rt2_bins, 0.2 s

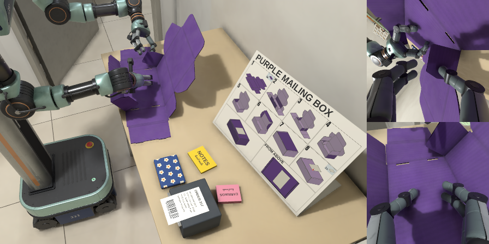R 471 -81 821, 33 66 -67, 93 -33 14, 44, tips 0 -28 144, 12 35 147, -12 33 146. L 528 21 886, 0 -93 -38, 76 24 -60, 40, tips 0 29 145, 12 -28 147, -12 -28 147. Base. Camera 384 -1003 1623, 18 62 -76, 96 -29 -1

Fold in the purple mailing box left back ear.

0 128 128 128 128 128 128 147 128 128 128 128 128 128 128 128 128 128 114 127 128 128 128 180 128 128 128 128 128 128 128 128 128 128 128 128
